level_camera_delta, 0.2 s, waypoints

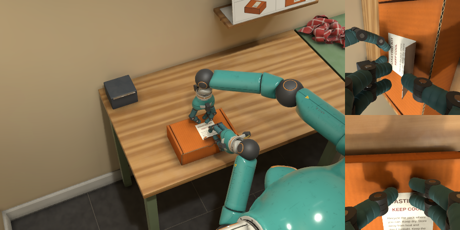R 93 1270 1034, -1 100 1, 92 0 38, 13, tips 0 -14 144, 12 16 147, -12 16 147. L 138 1249 939, -39 59 70, 22 80 -55, 11, tips 0 7 141, 12 -21 147, -12 -21 147. Base. Camera 1364, -2 77 64, 100 2 0

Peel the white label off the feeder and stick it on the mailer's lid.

R502512497498500500507t500498501i500507503m500503502 L498501504500500500513t500514505i500501500m500500500 B500500500
